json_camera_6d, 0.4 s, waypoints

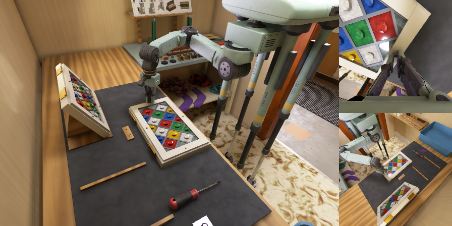R -97 -72 994, -2 79 61, -85 -33 40, 7. Base. Camera 622, 3 -79 -61
{"arm": {"position": [-0.097, -0.072, 0.994], "rotation": [-0.523, 0.508, -0.684, -0.852, -0.335, 0.402], "gripper": 0.007}, "base": [0.000, 0.000, 0.000]}

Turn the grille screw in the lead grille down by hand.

{"arm": {"position": [-0.094, -0.068, 0.991], "rotation": [-0.997, 0.031, -0.071, -0.075, -0.611, 0.788], "gripper": 0.000}, "base": [0.000, 0.000, 0.000]}
